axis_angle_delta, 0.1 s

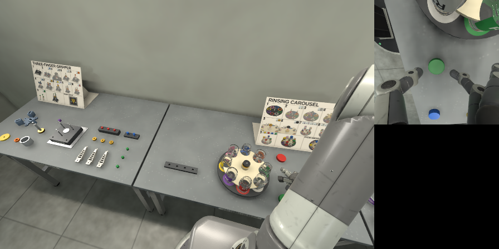R 384 -219 59, 2 0 -100, 99 -10 2, 65, tips 0 -46 176, 30 124 157, 0 43 178, -30 125 157. Base. Camera 15 177 854, 64 17 -75, 25 -97 0

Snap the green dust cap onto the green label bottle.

position: 0.2 0.0 -2.4; rotation: 0.03 -0.69 0.73 0.1; gripper: 5.7; thumb: 0.0 0.5 0.0; index: 0.0 0.0 0.0; middle: 0.0 -0.5 0.0; ring: 0.0 -0.1 0.0
base: 0.0 0.0 0.0
